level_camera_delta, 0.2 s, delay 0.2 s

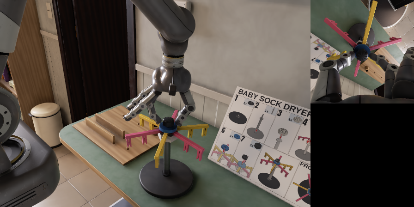R 45 410 688, -3 100 0, -100 -3 8, 41, tips 0 -33 176, 30 123 159, 0 31 178, -30 125 156. Base. Camera 1497, 0 46 89, 100 -1 0

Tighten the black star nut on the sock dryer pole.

R500500500500498500495t500505500i500503498m500496500 B500500500
